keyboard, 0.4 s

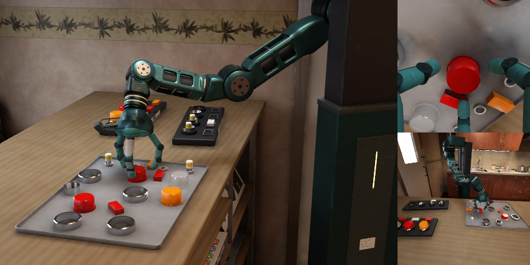R -166 525 1312, 0 100 0, 16 0 99, 71, tips 0 -43 153, 38 22 153, -39 22 152. Base. Camera 1405, 0 31 95, 100 1 0

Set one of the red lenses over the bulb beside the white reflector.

> f9 x15 thumb 0 6 0 index -5 -3 0 middle 4 -2 0
